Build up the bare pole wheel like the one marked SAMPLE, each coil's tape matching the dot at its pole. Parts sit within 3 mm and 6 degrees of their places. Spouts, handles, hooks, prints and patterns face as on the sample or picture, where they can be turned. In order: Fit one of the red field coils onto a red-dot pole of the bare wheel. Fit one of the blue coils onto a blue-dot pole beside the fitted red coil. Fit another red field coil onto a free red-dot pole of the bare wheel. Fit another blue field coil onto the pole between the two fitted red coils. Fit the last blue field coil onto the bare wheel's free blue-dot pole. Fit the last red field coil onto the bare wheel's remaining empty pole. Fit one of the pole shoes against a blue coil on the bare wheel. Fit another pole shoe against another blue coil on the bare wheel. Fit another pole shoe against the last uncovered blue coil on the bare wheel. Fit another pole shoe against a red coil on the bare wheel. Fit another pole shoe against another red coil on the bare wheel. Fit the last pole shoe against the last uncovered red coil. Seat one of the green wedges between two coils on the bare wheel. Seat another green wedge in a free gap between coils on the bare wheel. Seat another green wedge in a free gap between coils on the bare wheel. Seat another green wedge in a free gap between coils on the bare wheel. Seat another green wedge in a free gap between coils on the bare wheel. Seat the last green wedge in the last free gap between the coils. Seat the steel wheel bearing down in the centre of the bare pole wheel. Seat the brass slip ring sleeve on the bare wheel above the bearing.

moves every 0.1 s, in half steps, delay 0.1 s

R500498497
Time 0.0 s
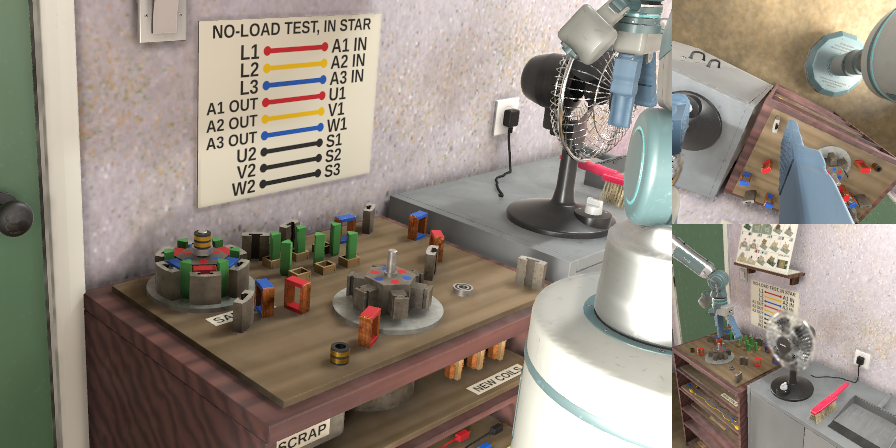C519 R614573581500600499439499421090e602461500

R494498499500498500500
R485498506500494500460
R467510518500488500500
R449530531500480500500
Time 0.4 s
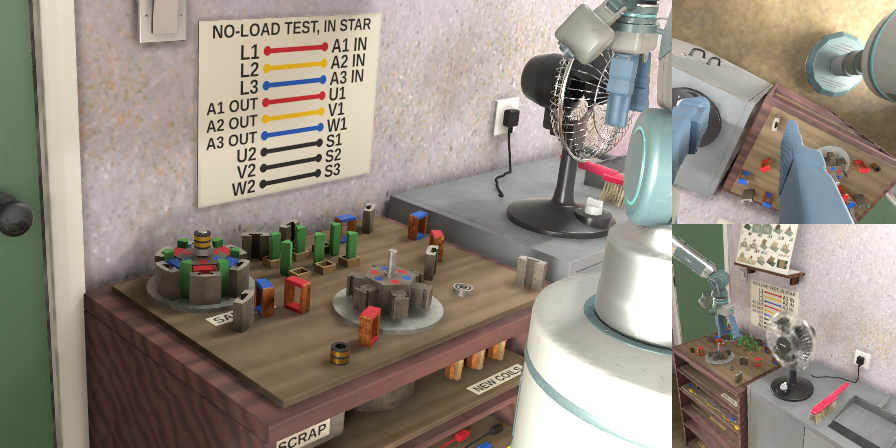C519 R613573582500600499441499420064e602461500

R434552539500476500500
R429568542503474500500
R428576543503474500500
R428578543501472502500
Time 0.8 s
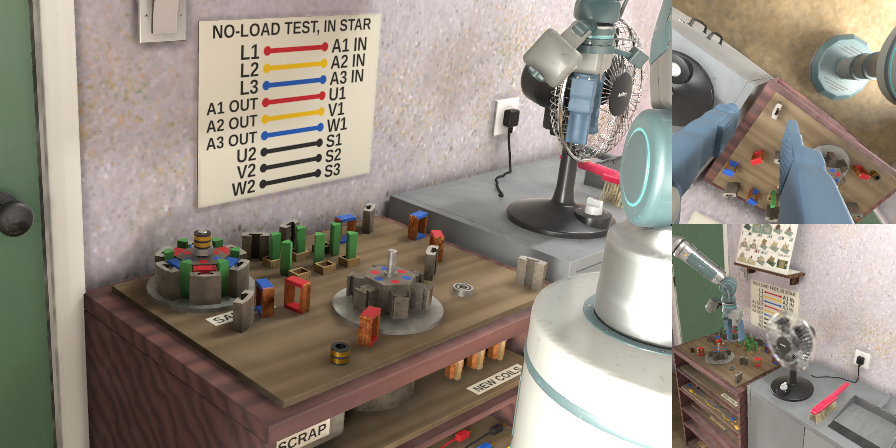C519 R600584591501600499455499411050e599465510

R428576543501472502500
R428578543501472502500
R428578543503474500500
R426578544503474500500
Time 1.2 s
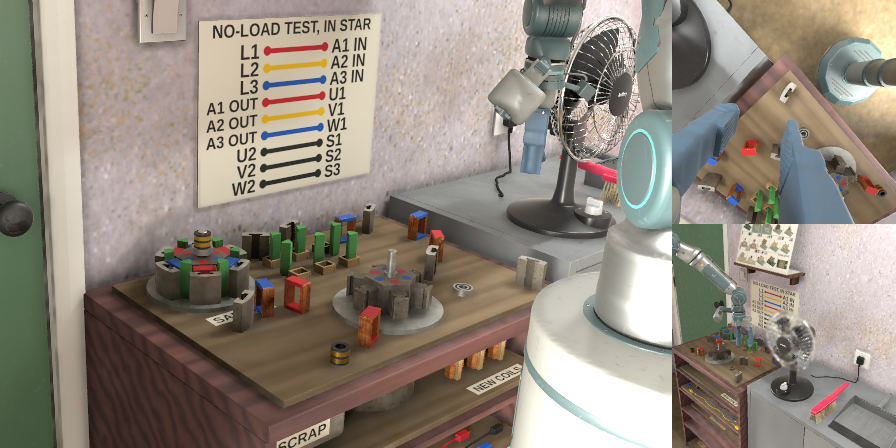C519 R585601600501600498473499404050e593474525

R426576544503472500500
R428578543502472503500
R429576542502472503500
R432574543501474502500
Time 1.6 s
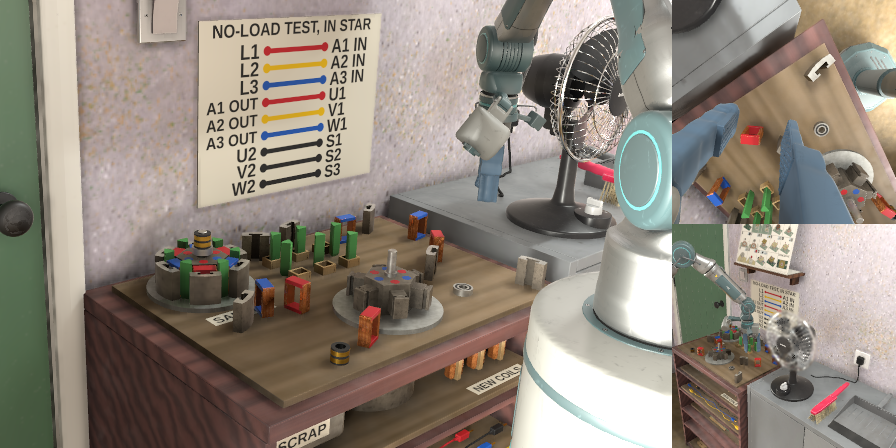C519 R570617609500600499491499400050e584486539

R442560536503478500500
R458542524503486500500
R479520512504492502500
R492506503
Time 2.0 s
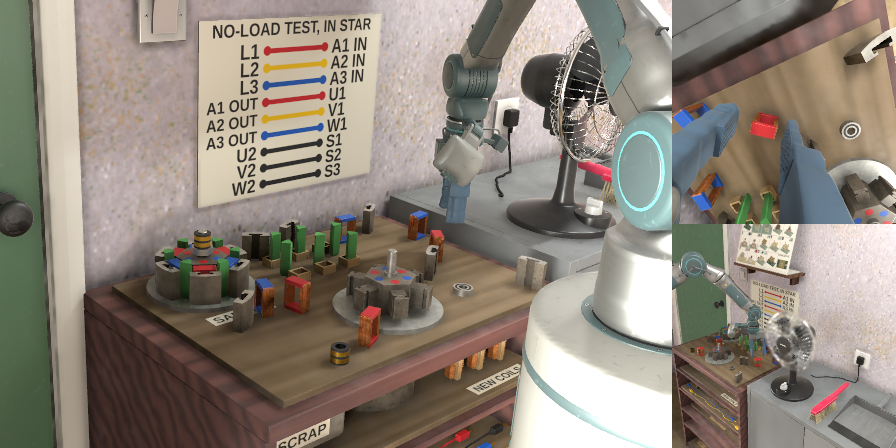C519 R560628616501600499505499400050e577498548

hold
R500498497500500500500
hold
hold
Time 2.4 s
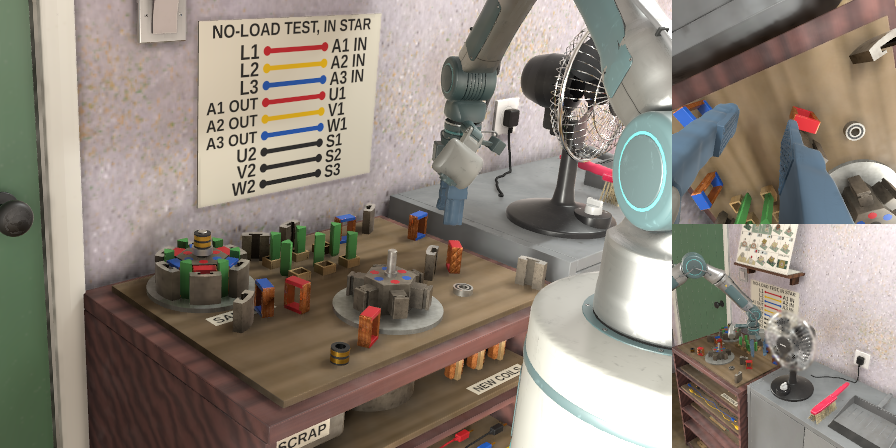C519 R560629617500600500506500400050e577499548

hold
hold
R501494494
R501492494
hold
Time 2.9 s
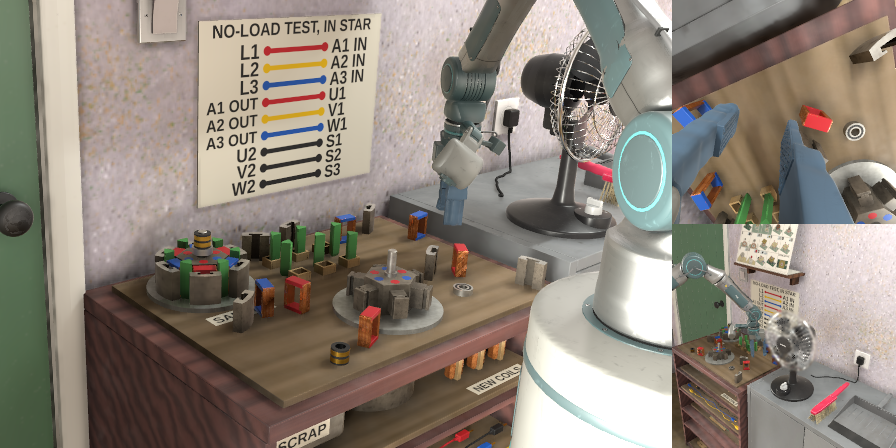C519 R560629617500600500506500400050e577499548

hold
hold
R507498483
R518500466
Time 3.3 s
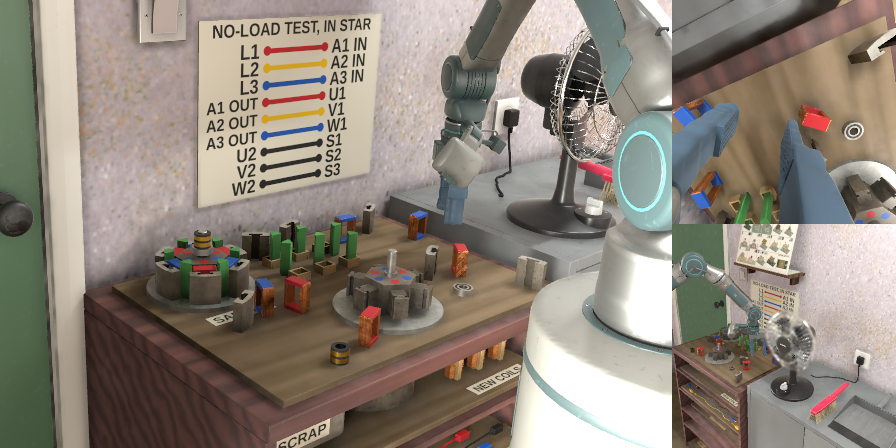C519 R560629616500600500506500400050e577498548

R530506442
R538514429
R536516433
R527512452
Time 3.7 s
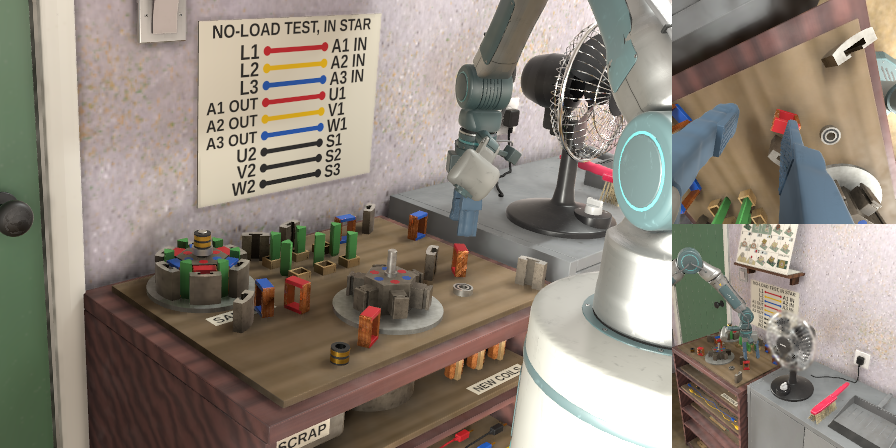C519 R566631605500600500506500400050e579494545

R513506474
hold
hold
R500496497
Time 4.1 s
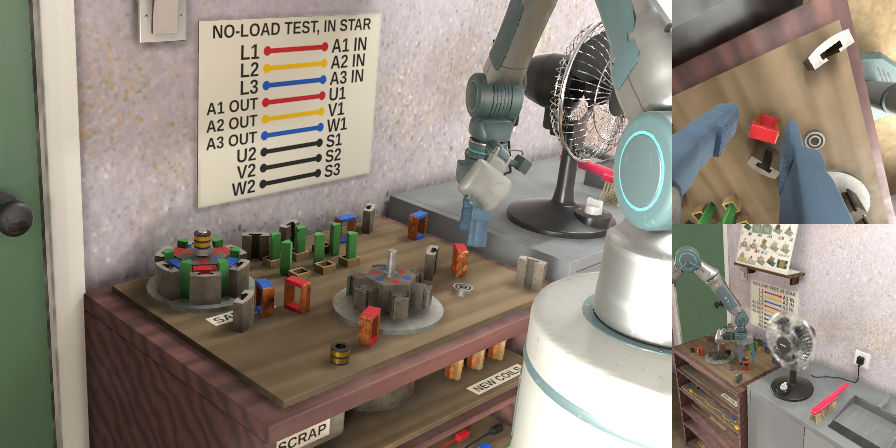C519 R568632601500600500506500400050e581492543

hold
R500502497
R500512497
R500526500499498498500
R501536502
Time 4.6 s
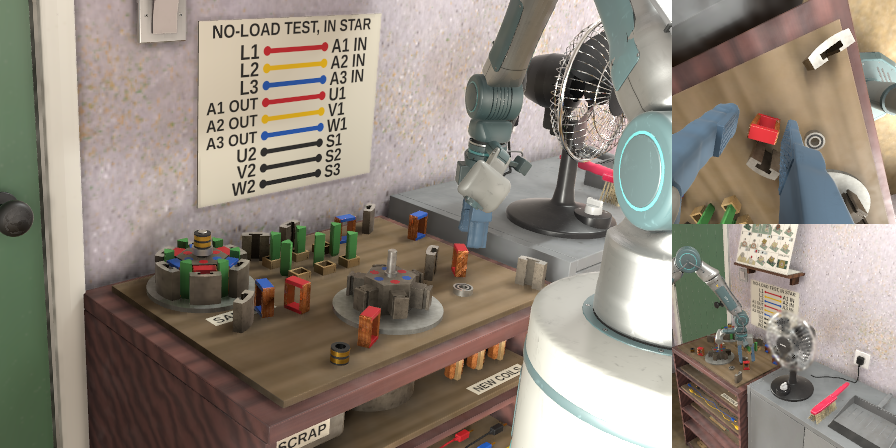C519 R568634600500600500506500400050e580492544

R501534502
R502522499
R499508498500500500460
R499502498500500500460
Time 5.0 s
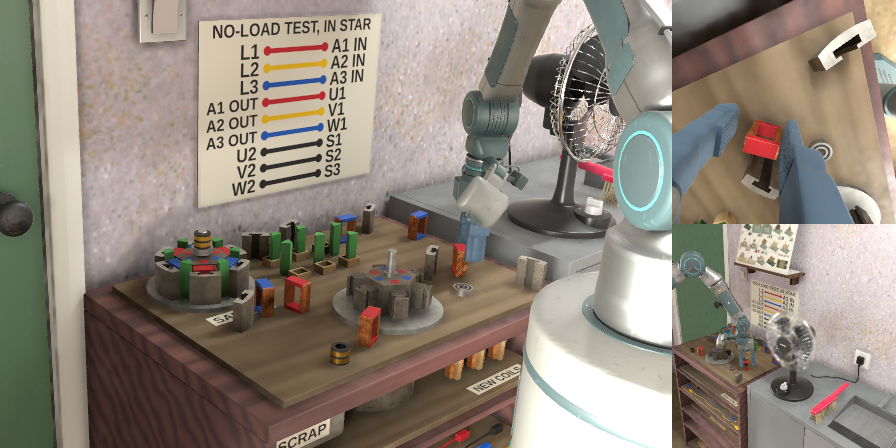C519 R568640601501600499507499400050e580497548

R500498500500500500460
R502496499501500502460
R502496499501500502490
R500496497500500500490
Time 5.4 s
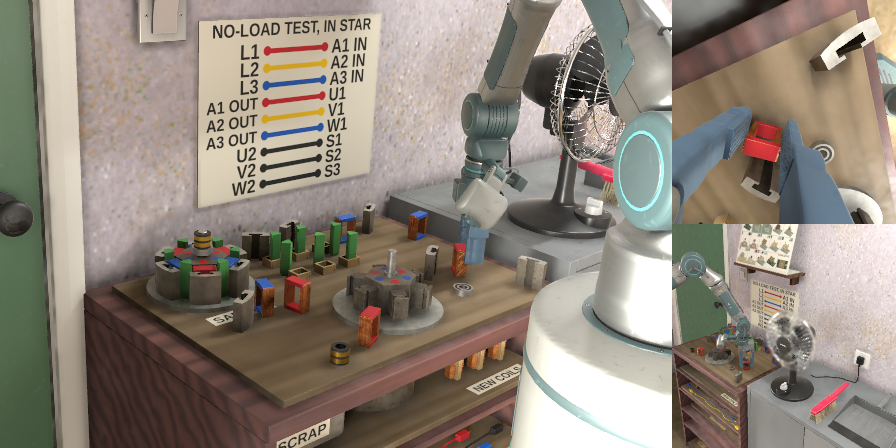C519 R568641601501600499507499400037e580498548

R499496498500500500490
hold
hold
hold
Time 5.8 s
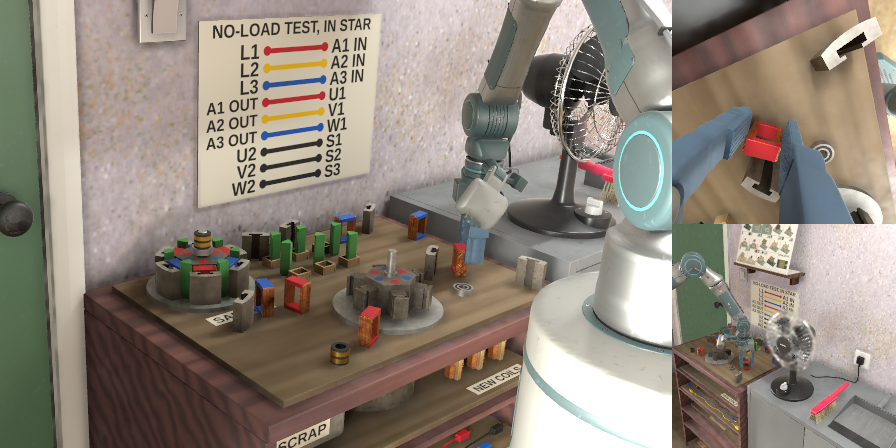C519 R568641601500600499507499400037e580498548

R499480496
R497462492502496499500
R490436482502488499500
R485422471500480500500
R479426463500472500500
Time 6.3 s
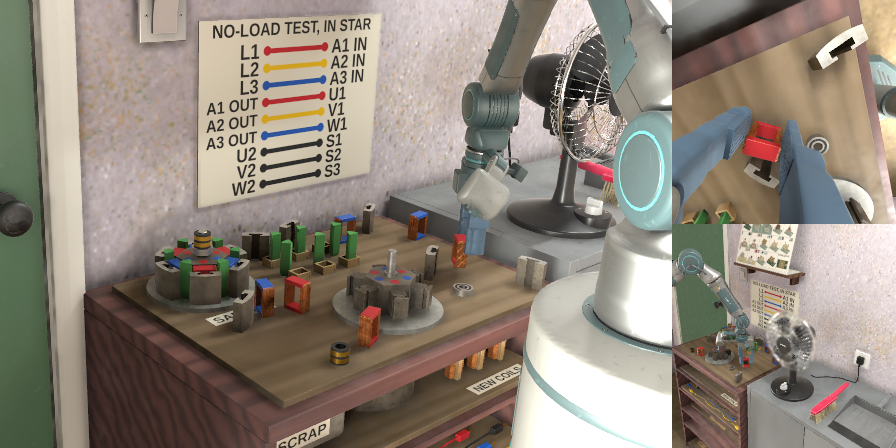C519 R567635600501600499510499401037e580493544

R475446457500466500500
R470474453500464500500
R468494451500462500500
R468512451500460500500
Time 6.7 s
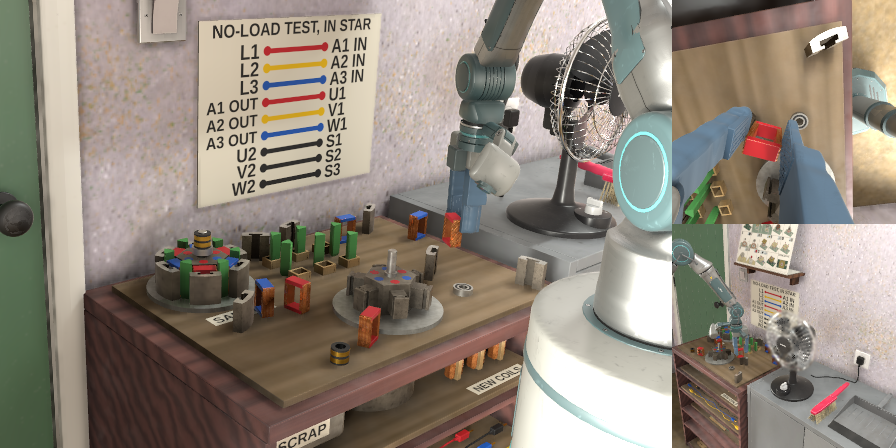C519 R563624594501600500529500404037e578484535

R468524451500460500500
R470538453498462501500
R472548456500466500500
R478544464500474500500
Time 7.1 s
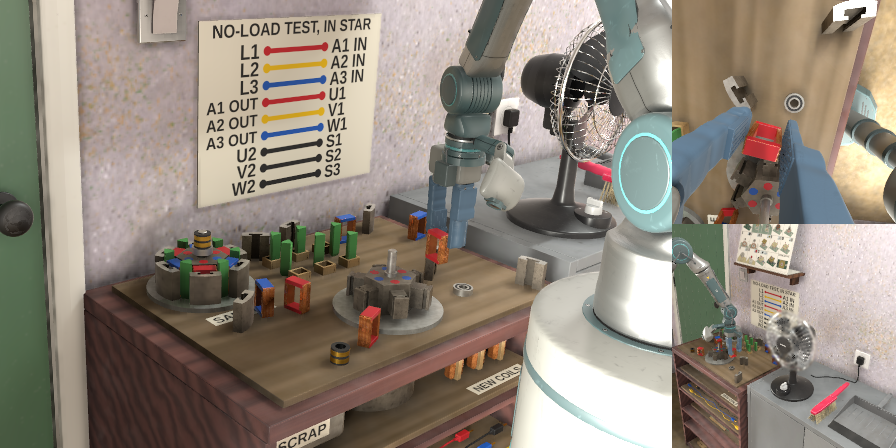C519 R556627585501600500554500416037e573484534

R484532474501482502500
R492514486
hold
R502496499500500500500
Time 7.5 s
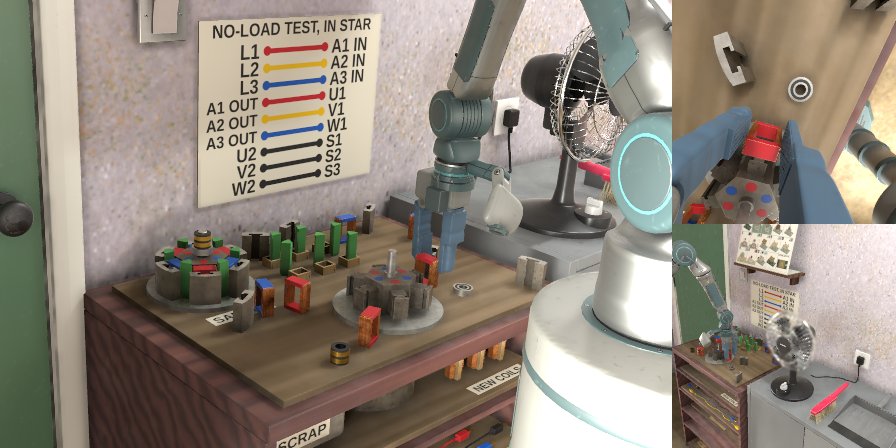C519 R552636579500600500567500426037e569487536

hold
hold
R498506494
R494514492497500500500
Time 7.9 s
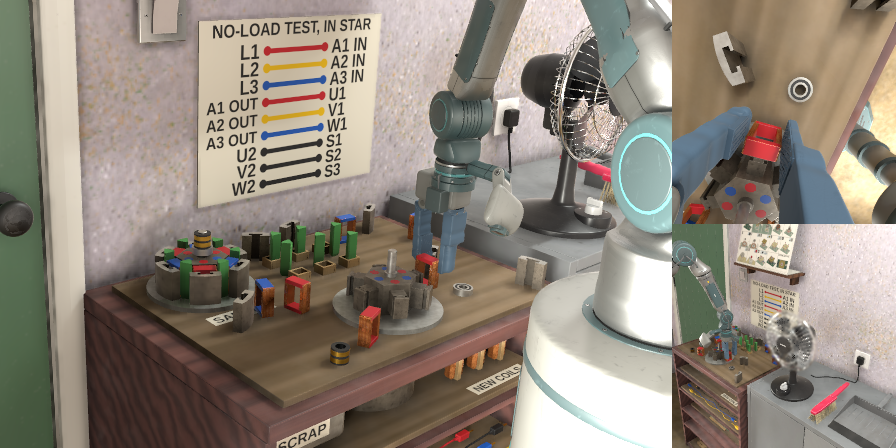C519 R552636579500600500568500426037e569487536

R492514489
R489504488
R485498481
R478496476
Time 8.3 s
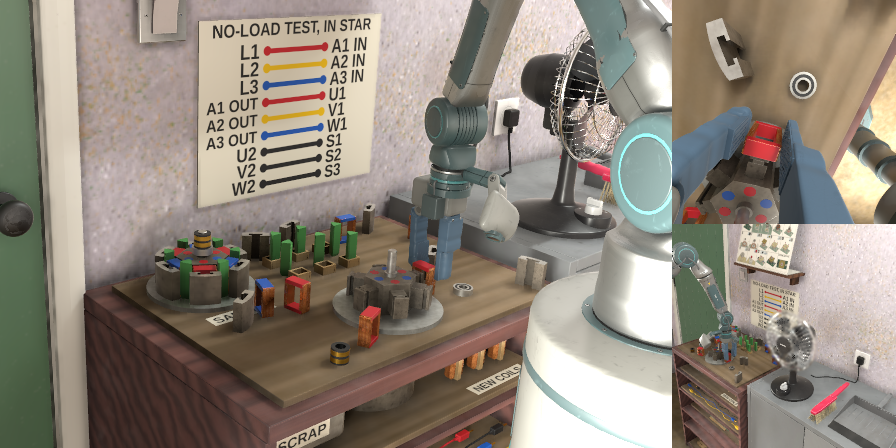C519 R551639577501600499568498426037e568489537

R474496474
R477496477
R485496481
R492498489
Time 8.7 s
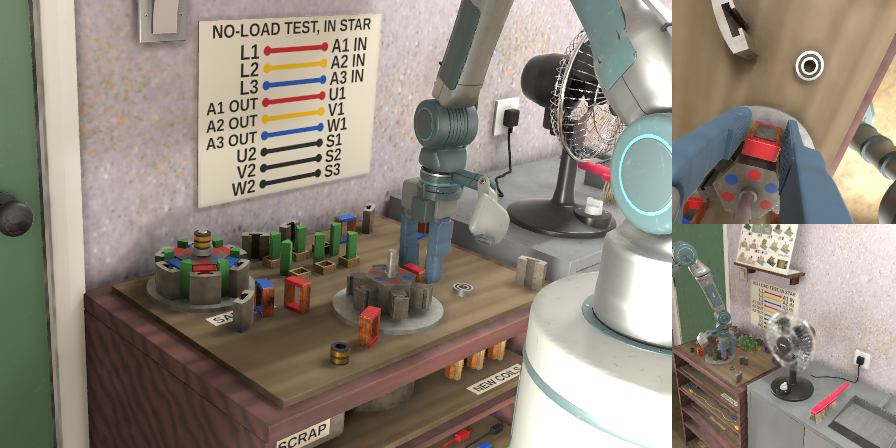C519 R546639573501600499568499426037e564488535

hold
hold
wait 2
R499496496500500500510
R499496496500500500507
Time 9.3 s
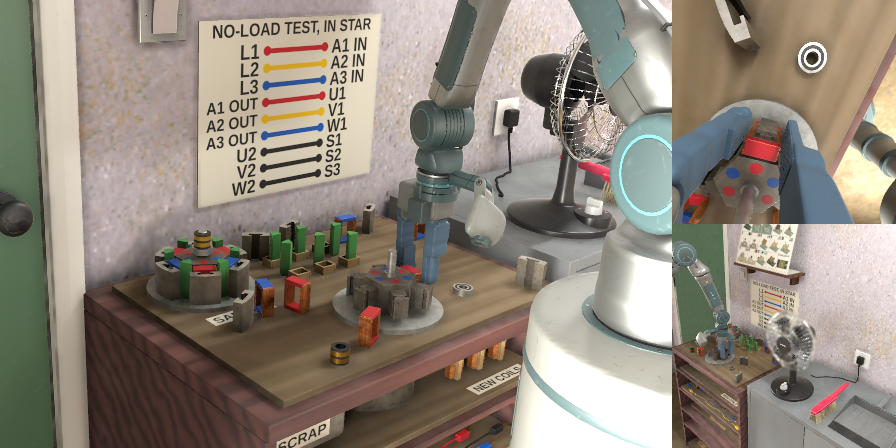C519 R545639572501600499568499426037e564488534

hold
hold
hold
R502496496
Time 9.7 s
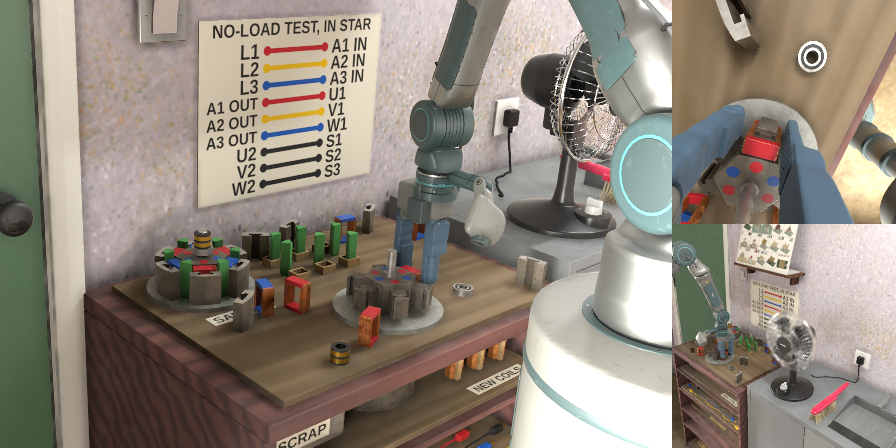C519 R545639572501600499568498426044e564488534

R502484496
R499468496
R493444493
R482420488500502500500
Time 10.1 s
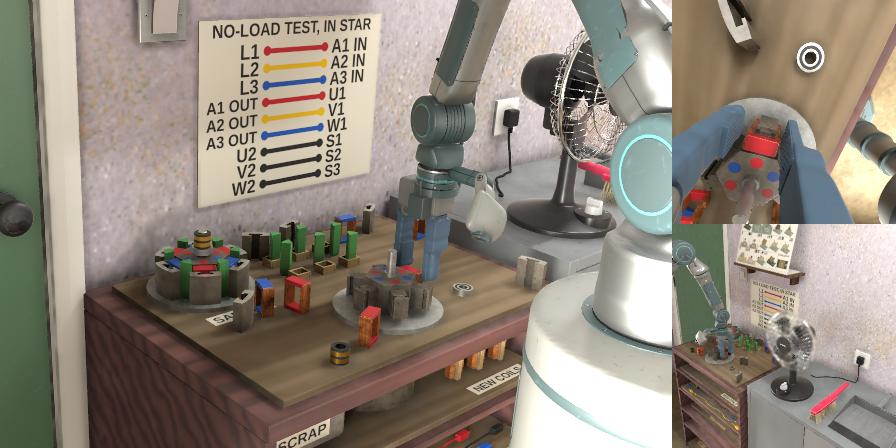C519 R545636572501600499568499426044e565486533

R464410484501506502506
R445420477501508502500
R424448472500510500500
R407480468500512500500
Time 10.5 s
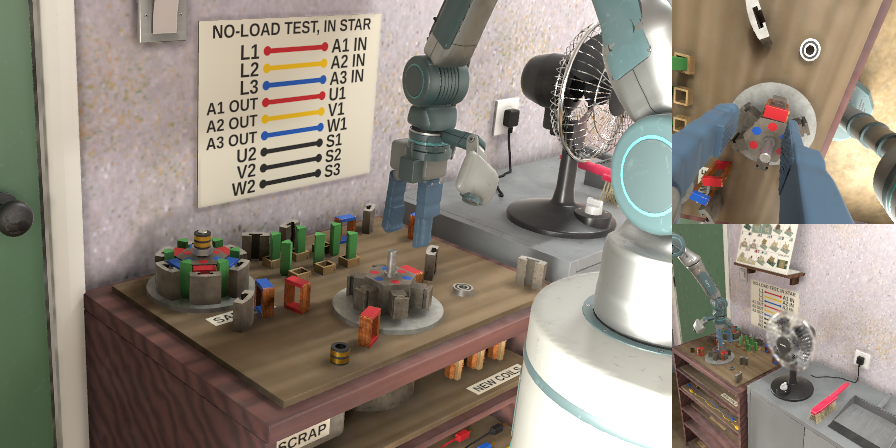C519 R540622570500600499566499425050e566477522

R396508463500514500500
R392526461500514500500
R394534460500514503500
R394538460500514503500
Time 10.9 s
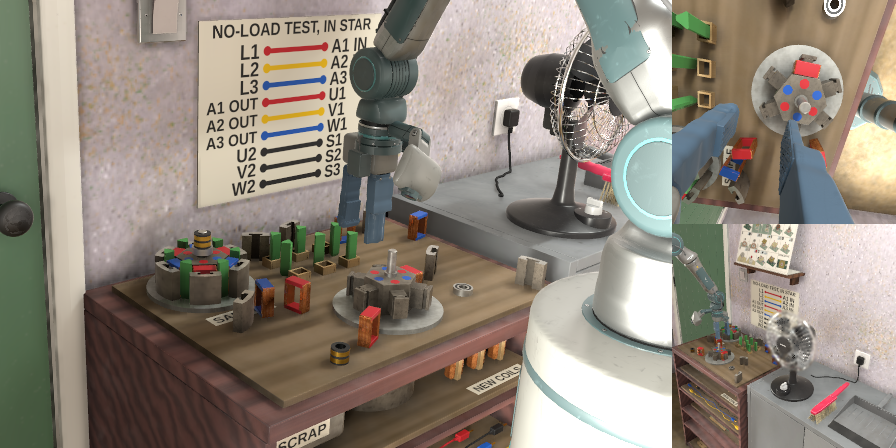C519 R519620563501600500558499418050e555480518

R398540462500514503500
R399540463501512502500
R415534469500510503500
R437522476500508503500
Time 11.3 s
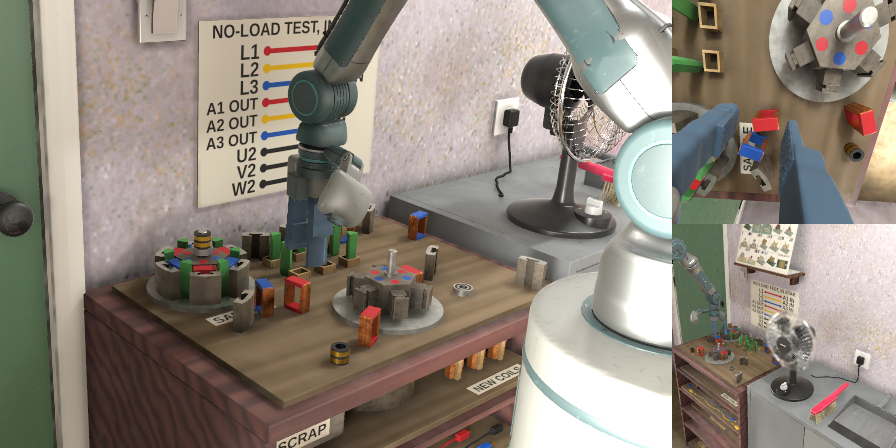C519 R498628556501600500550499413050e541488517

R465512485
R485504493
hold
hold
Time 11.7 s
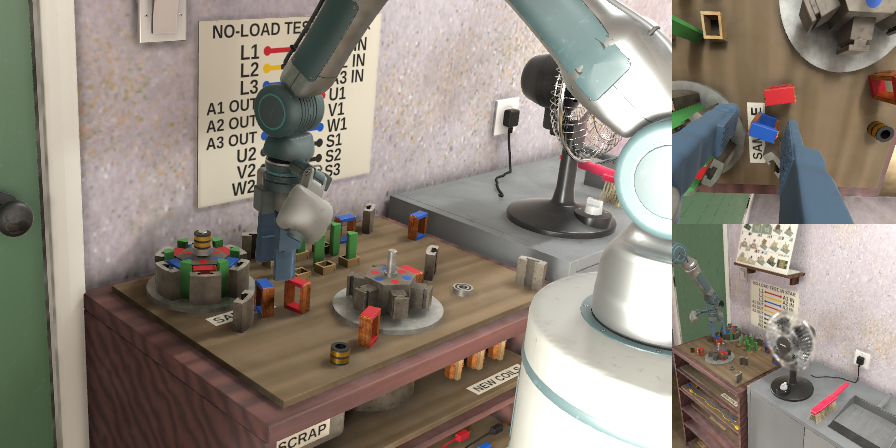C519 R488632552501600500546499411050e535492515

hold
hold
hold
R503498500
R504498502
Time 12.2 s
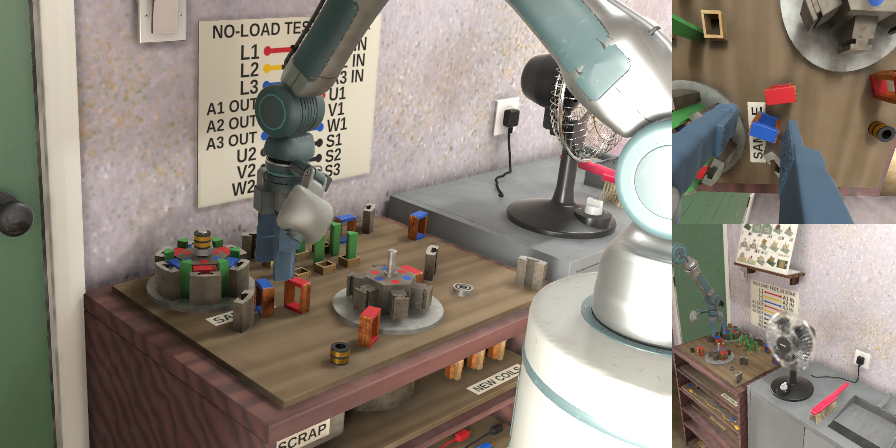C519 R488632552500600500547500412050e535492516

hold
hold
hold
R500508497500504500500
R500520497500508500500
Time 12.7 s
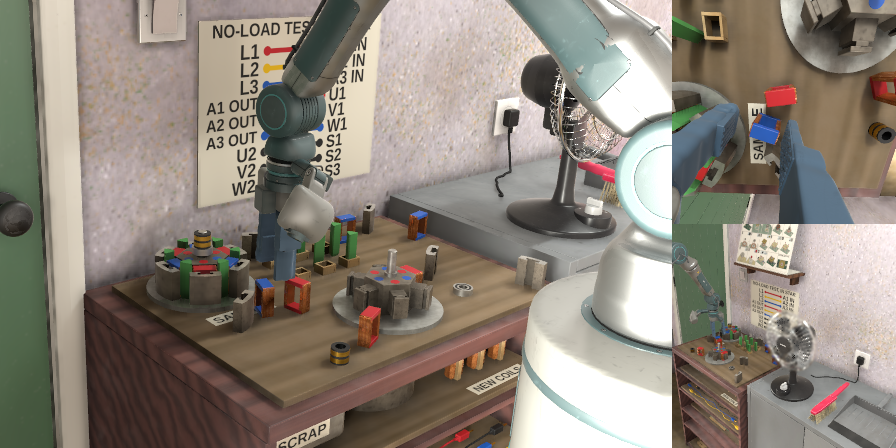C519 R489632553500600500547500412050e536492516

R500532497500508500500
R500536500502508499500
R500530500
R500518500500502500460
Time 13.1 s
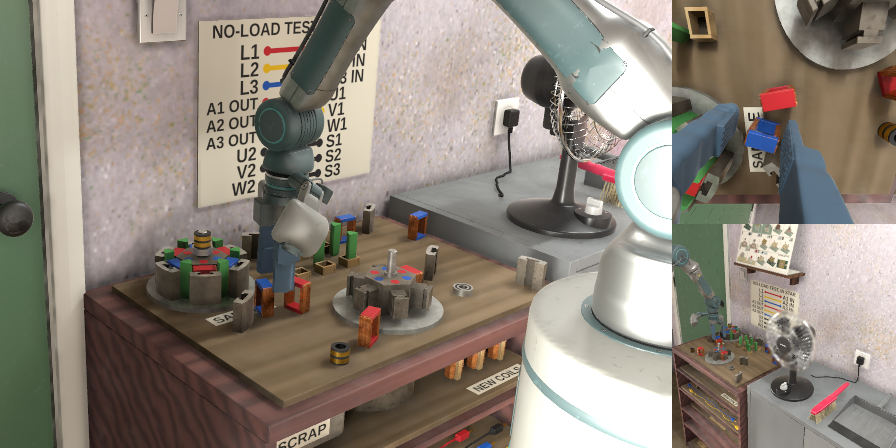C519 R488638553501600500542500409050e533496517

R501506502500500500460
R501500502500500500460
R501498502500500500490
R502498499500500500490
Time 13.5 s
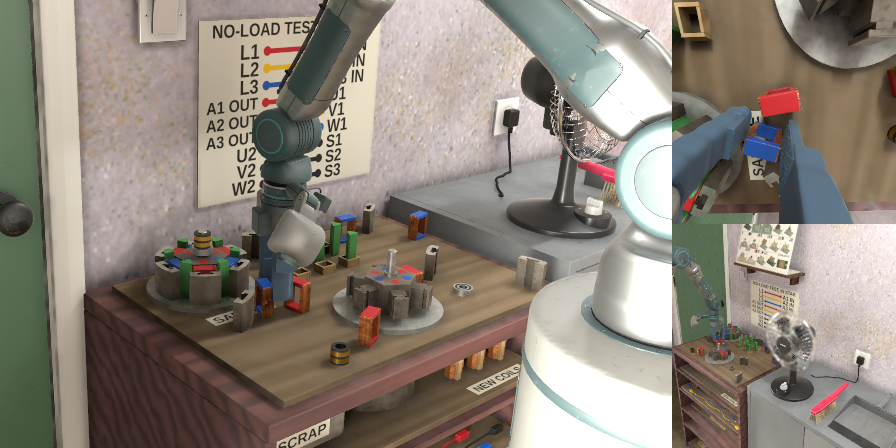C519 R488641553501600500541499409037e532498518

R502498499500500500490
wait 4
R506474498
R513448498501502502500
R526416499501508502500
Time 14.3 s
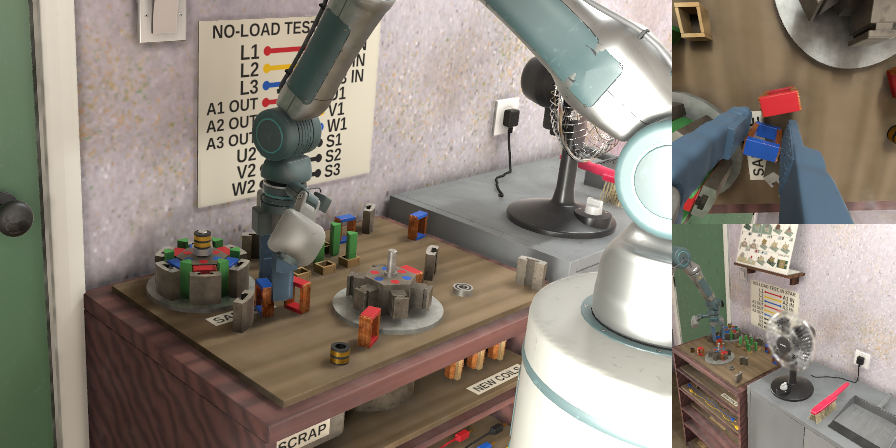C519 R488640553501600499541499409037e532498518

R545406498500514500500
R570416500500522500500
R597438498500530500500
R611454498500534500500
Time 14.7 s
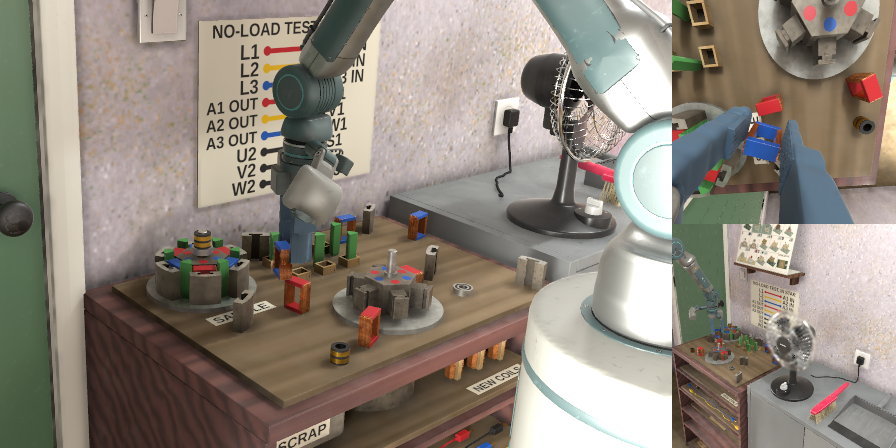C519 R496623553500600500533500405037e543484513

R616456499499536498500
R616458499499538498500
R616462499500538500500
R618474498500536500500
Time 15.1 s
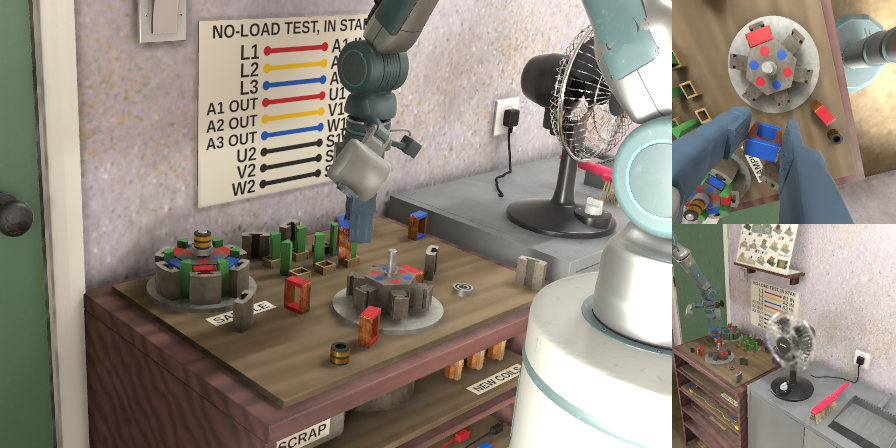C519 R516615553500600500512500401037e558474510

R615490497500536500500
R605524500499532498500
R589560501500528497500
R570588500500522497500
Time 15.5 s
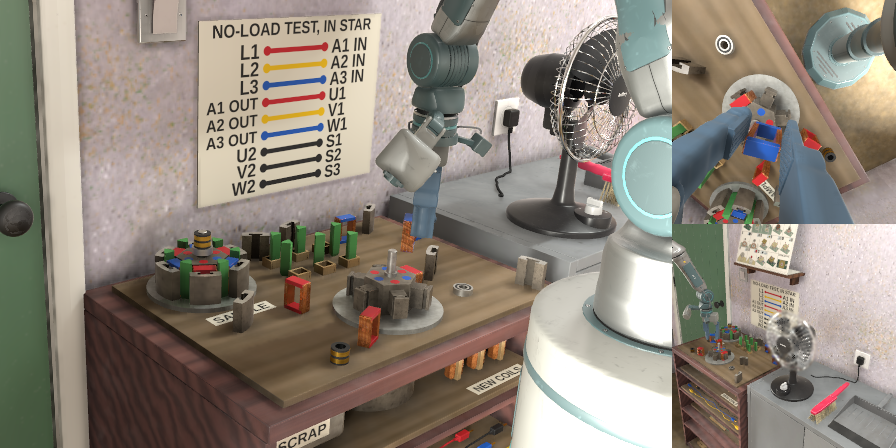C519 R541613552499600500484500401037e571468509

R555598498502518499500
R535588498500512500500
R519566499
R508534497
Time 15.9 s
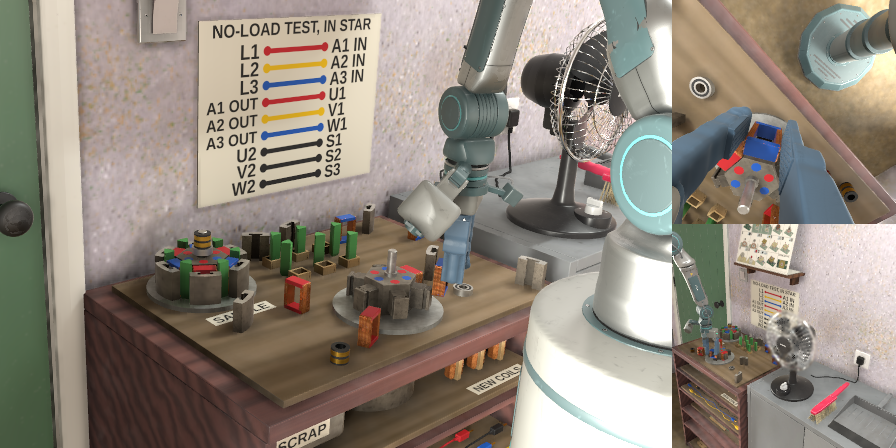C519 R553631553500600500471499404037e568477523

R502512496
hold
hold
hold
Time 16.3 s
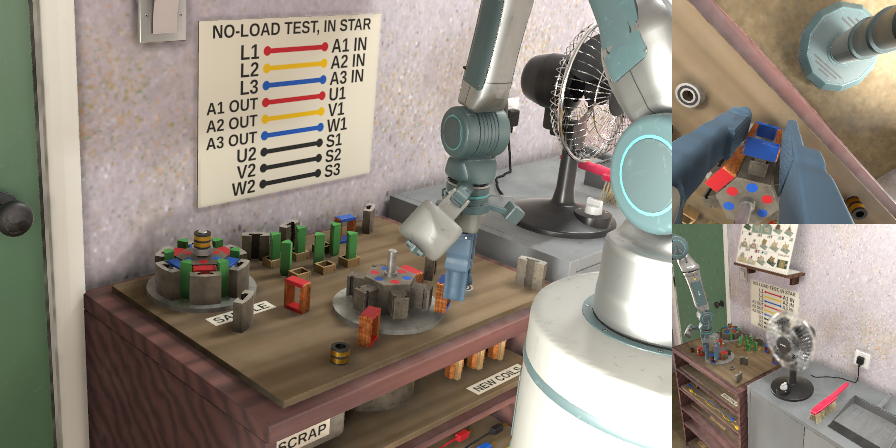C519 R554636552500600500470500405037e567480527

hold
R500496497
R499496496
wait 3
R496506498
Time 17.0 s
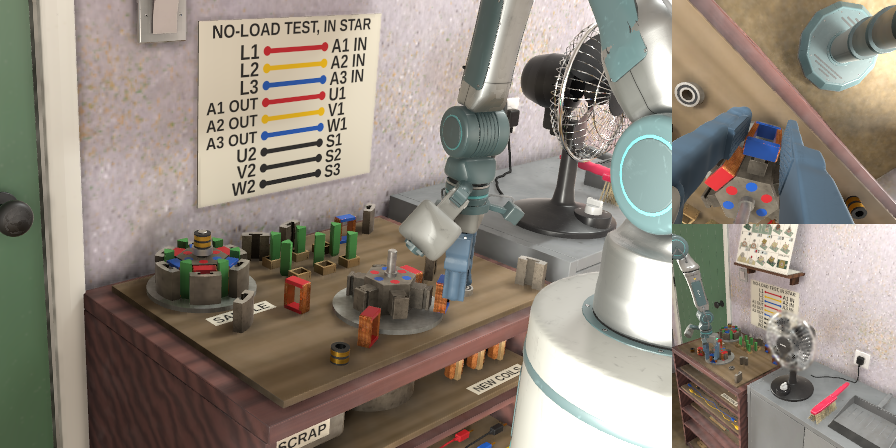C519 R553636552500600500470500405037e567480527

R492514499
R487512499500500497500
R484504501
R478498503
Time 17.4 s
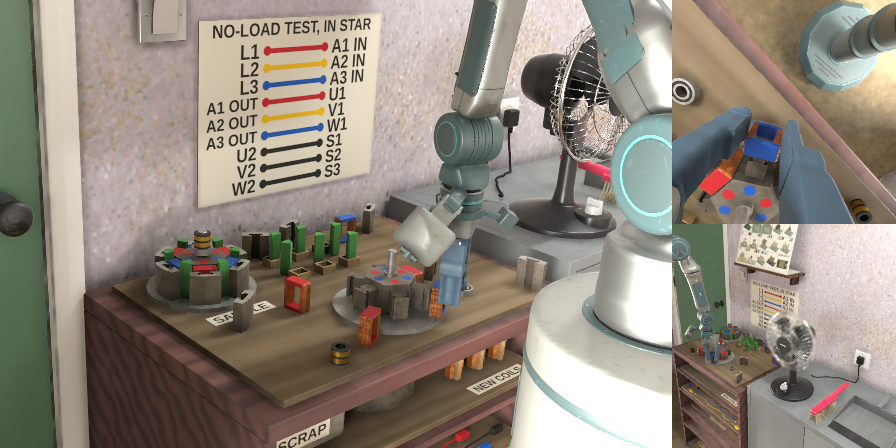C519 R552638553501600500470500405037e565482528

R472498505
R469496507
R471496508501500502500
R481498504
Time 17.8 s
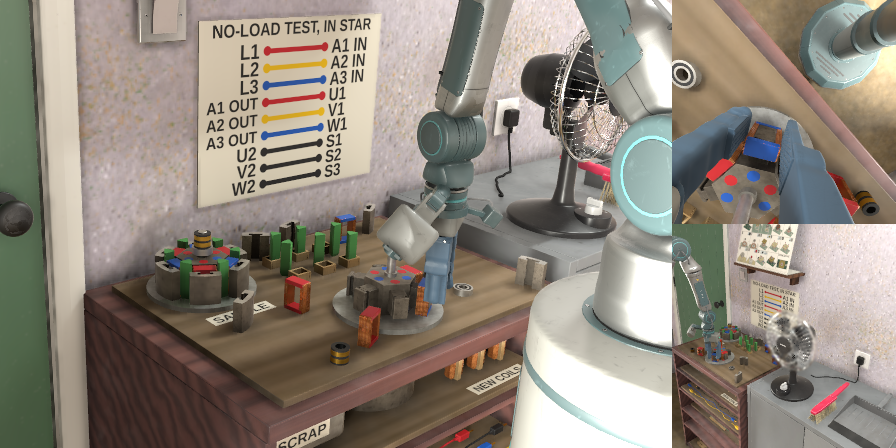C519 R546639554501600500470500404037e562483528

R490498502
hold
R499496498
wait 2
R499498498500500500510
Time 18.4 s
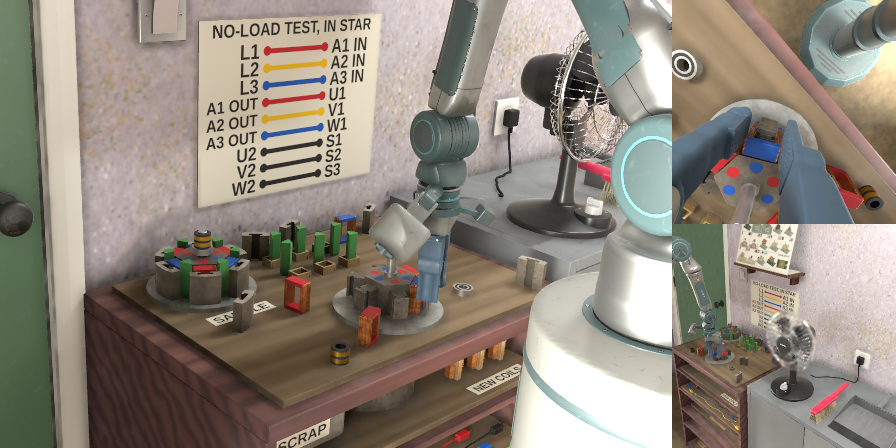C519 R544639555501600500470500405037e560484527

R499498498500500500507
hold
hold
hold
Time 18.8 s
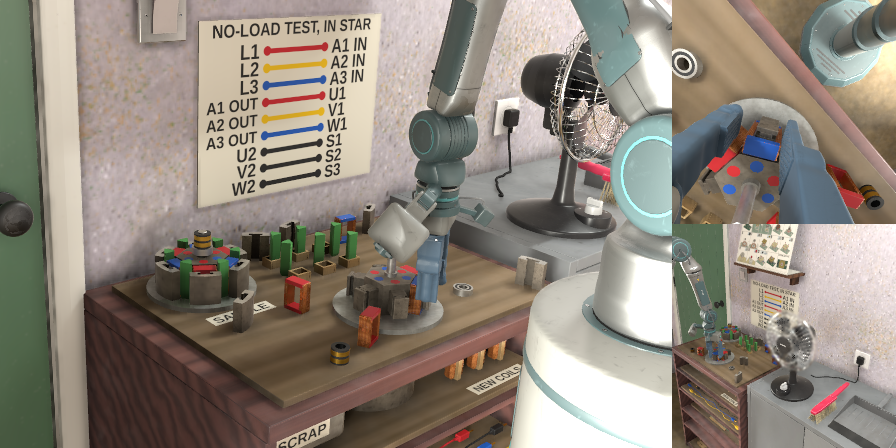C519 R544639555501600500470500405044e560484528

R501494494
R500486493
R498472494
R490452490500502500500
